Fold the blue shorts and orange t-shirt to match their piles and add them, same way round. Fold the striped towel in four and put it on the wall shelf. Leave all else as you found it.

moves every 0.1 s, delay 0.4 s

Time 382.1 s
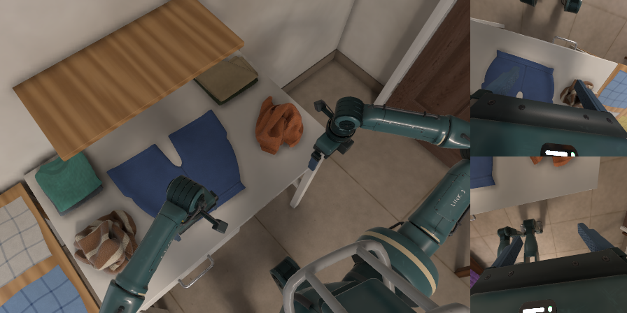C564 R568720356500600500574500568110e639662332 L478717307500600500425500433110e446674240

hold
B504500500
B515500500
B529500501
B542500501
B552500501
B558500501
B560500501
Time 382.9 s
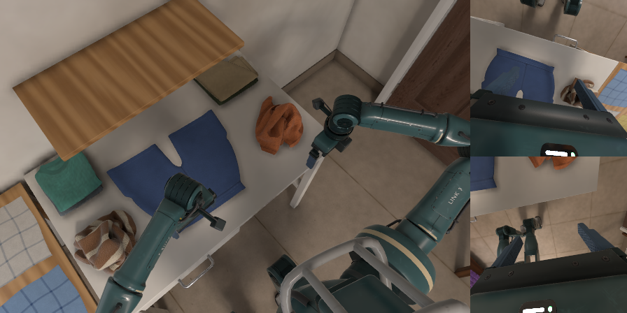C564 R564720360500600500574500568110e635662336 L475717311500600501425500433110e442674244

B558500501
B552500501
B542500501
B530500501
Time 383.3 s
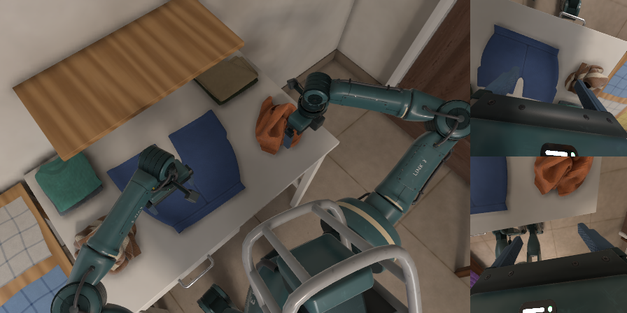C564 R547720378500600500573500568110e619662355 L458717329500600501426500433110e425674262

B516500500
hold
hold
hold
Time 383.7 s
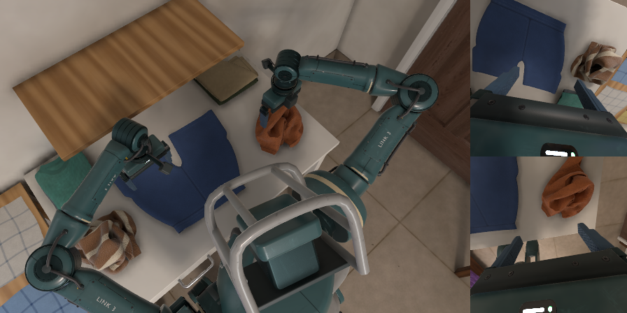C564 R533720393500600499573500568110e605662369 L444717344500600500426500433110e412674276

hold
hold
hold
hold
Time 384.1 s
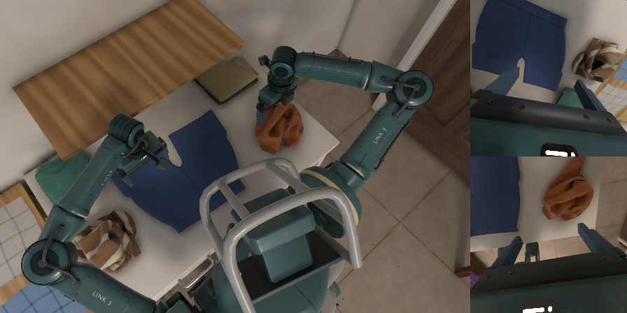C564 R533720393500600500573500568110e605662370 L444717344500600500426500433110e412674277

hold
R502500502500501500500
R504500503501502501500
R506501505502504502500
R508502506502505502500e508505496
R509502507502505502500e509505495
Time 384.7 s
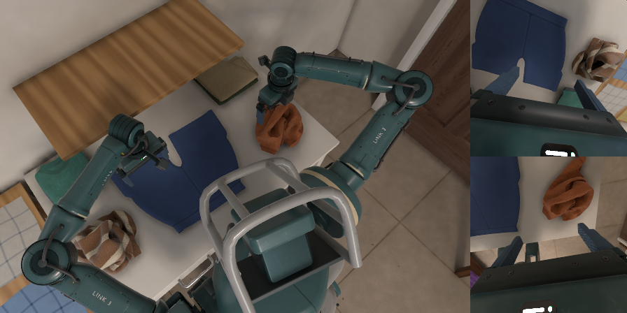C564 R533720393500600500574500568110e605662370 L444717344500600500426500433110e412674277

R510502508502506502500e510508495
R510503509502507503500e511512496
R510505509502507503500e513515496
R510506509502507504500e513517496
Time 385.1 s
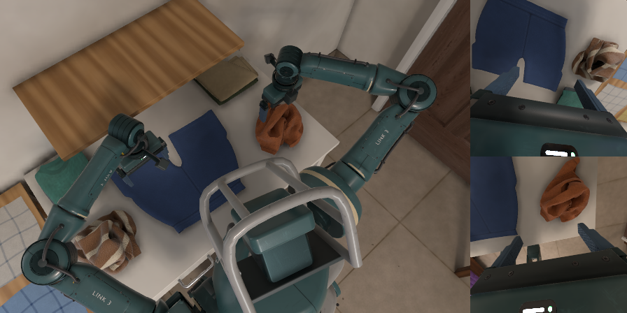C564 R537721396497600503578500563110e609665368 L444717344500600501426500433110e412674277

R508507509502507504500e512519497
R506509509502507504500e510521499
R503510508502507504500e509522500
R500510507502506505500e507523501
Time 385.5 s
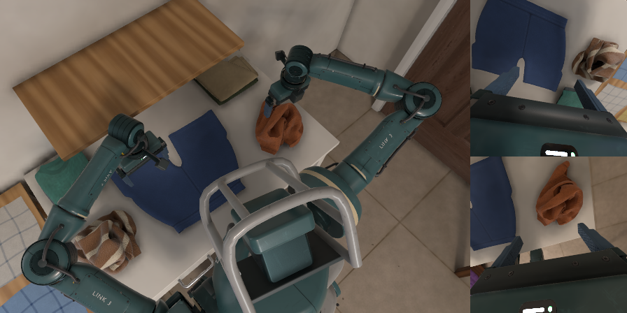C564 R541723400493600506584503554110e614672366 L444717344500600500426500433110e412674277

R496511506502505505500e505525503
R492511506502504505500e500524506
R488510506503503505500e497524508
R485509505503502504500e495523510
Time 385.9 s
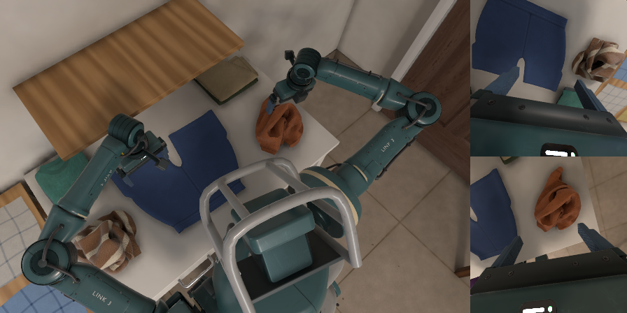C564 R543727403486599510589508545110e618681366 L444717344500600501426500433110e412674277

R481507504503501504500e491520513
R478505503504500504500
R475503503505500503500e487516513
R474500502506499503500e484512515 Le500498500
